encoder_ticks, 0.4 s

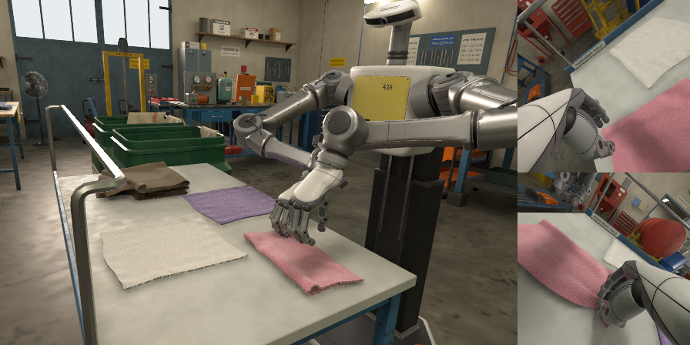R joints 64 23 -96 118 18 -98 116, 502 55 820, 8 -1 -100, 100 -2 8, 4, tips 18 47 129, 24 65 133, 7 69 134, -11 70 131. L joints 63 67 -72 122 59 -73 74, 595 243 923, -26 0 -96, -96 0 26, 33, tips 15 -26 134, 25 -75 135, 7 -76 135, -11 -76 131. Torso joints 719. Base. Camera 1075 747 1236, -53 -80 -26, -84 54 4
2776,2304,951,3395,2258,932,3368,4,18,47,129,24,65,133,7,69,134,-11,70,131,2765,2811,1224,3438,2714,1222,2888,33,15,-26,134,25,-75,135,7,-76,135,-11,-76,131,719,0,0,2048

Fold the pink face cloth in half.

2776,2306,952,3387,2258,941,3364,0,20,68,119,23,50,128,6,59,131,-11,66,131,2765,2810,1224,3437,2714,1222,2888,33,15,-26,134,25,-75,135,7,-76,135,-11,-76,131,719,0,0,2048
